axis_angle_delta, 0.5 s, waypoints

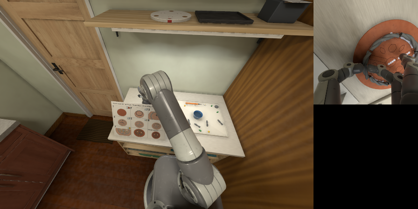R 629 292 891, 13 -8 -99, 86 -48 15, 7, tips 0 -17 158, 30 101 173, 0 13 160, -30 100 173. Base. Camera 16 164 1702, 63 6 -77, 10 -100 0

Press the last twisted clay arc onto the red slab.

position: 0.4 -0.2 -1.0; rotation: -0.26 -0.30 0.92 0.7; gripper: 0.0; thumb: 0.0 0.3 -0.1; index: 0.0 0.0 0.0; middle: 0.0 -0.5 -0.2; ring: 0.0 0.0 0.0
